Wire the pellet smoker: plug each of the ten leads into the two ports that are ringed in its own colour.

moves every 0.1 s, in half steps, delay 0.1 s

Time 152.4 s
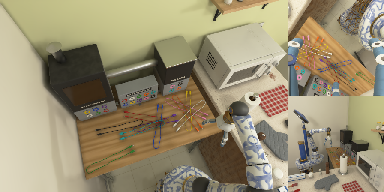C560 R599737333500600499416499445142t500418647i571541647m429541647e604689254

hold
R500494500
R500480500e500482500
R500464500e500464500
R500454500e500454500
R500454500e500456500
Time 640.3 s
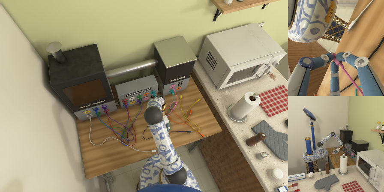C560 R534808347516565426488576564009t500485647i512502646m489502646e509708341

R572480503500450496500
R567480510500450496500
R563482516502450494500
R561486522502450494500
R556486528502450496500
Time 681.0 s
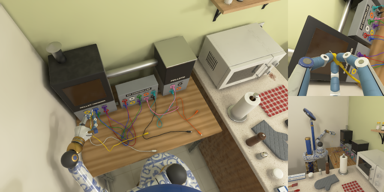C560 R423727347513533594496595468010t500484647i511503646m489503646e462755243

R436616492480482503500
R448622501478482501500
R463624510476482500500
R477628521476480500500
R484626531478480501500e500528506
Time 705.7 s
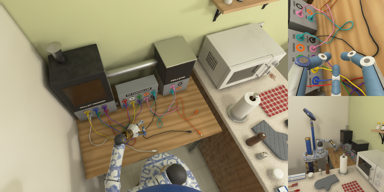C560 R492800362549564559459577451024t500480646i518510646m482510646e462759244

R510514439498540500500
R510516439498540500500
R510518441498538500500
R508518440498538500500
R506520440498538500500
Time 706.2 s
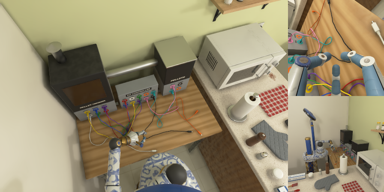C560 R495804345565564540444577468024t500480646i518510646m482510646e464766240

R506524440498540500500e502520502
R506528442498540500500
R506530446498538500500
R505532454498534500500
R506532462498530500500
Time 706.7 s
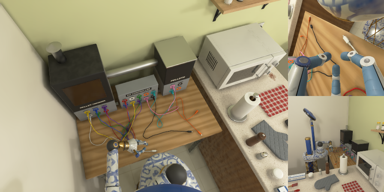C560 R497811329575564515437576488024t500480646i518510646m482510646e465770239

R510530477500520500500
R511528487500510500500
R508518495
hold
hold
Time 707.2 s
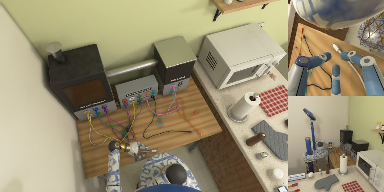C560 R499817324576564506436577495024t500480646i518510646m482510646e465773240

hold
R514502501t500502499i498499499m502499499
R528504504t500507497i491495496m509495496
R538508504500502500500t500502499i497498499m503498499
R540514505t500507497i490495495m509494495
R538520504500502500500t500496502i505503502m495502502e498502506
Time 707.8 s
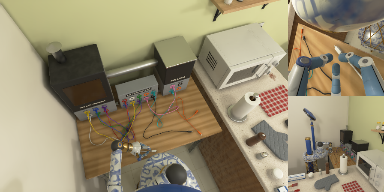C560 R504818325576564506436577496014t500484644i512507644m488507644e465774241

R532524504500502500500m495503503e494490506
R522530501i507504504e495496508
R516532501
R510528501
R504522500
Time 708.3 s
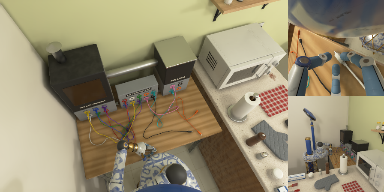C560 R511826326577564505436577496022t500481646i517510647m484509646e465774242

R502512500
R502506500
Ri500505501m499504501
R502504500m499505502
Rt500504500i489497500m511497500
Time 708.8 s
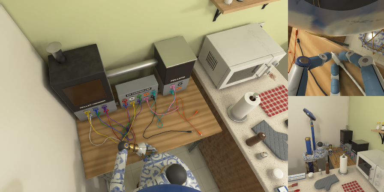C560 R511828326576564505436577497020t500481646i517506646m484506645e465775242

Ri477492490m522491491
Ri480493491m519492491
Ri483497492m517497492
Rm516500492
Rm516500493
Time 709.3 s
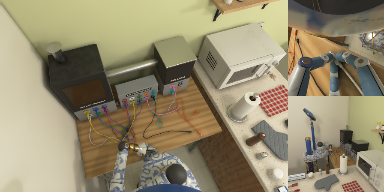C560 R512829326576564505436577497010t500484646i511501646m489501646e465776242

hold
hold
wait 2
R500484502
R500466506
R499452514500490500500
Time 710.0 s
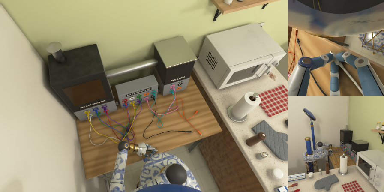C560 R512827326576564505436577496010t500485646i512502646m489502646e465775242

R498446524500480500500
R498444536500470500500
R495446546500464500500
R493452552500462498500e503488492
R491458553500462498500
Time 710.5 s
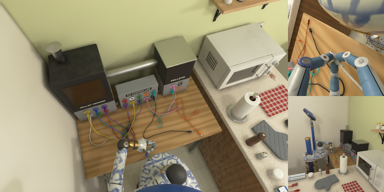C560 R511814334573565519437576483010t500485646i512502646m489502646e464768240

R489464553502462498500
R487466553502462500500
R484470555502462500500
R480474557500462500500
R480476557500462500500
